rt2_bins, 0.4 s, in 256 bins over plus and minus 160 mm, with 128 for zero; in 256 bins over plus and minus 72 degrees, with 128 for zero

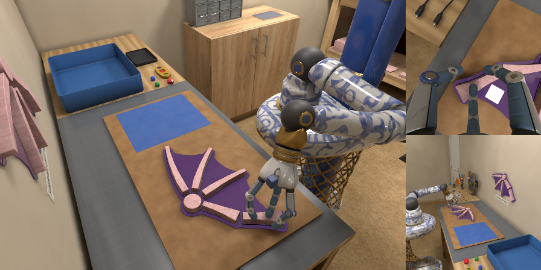R 396 390 58, 39 37 -84, 27 -92 -28, 42, tips 0 -30 147, 26 15 147, -23 13 146. Camera 631 689 624, -20 -73 -65, -95 30 -4

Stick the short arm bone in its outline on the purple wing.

0 121 120 176 129 129 128 78 128 110 128 143 136 128 114 137 127
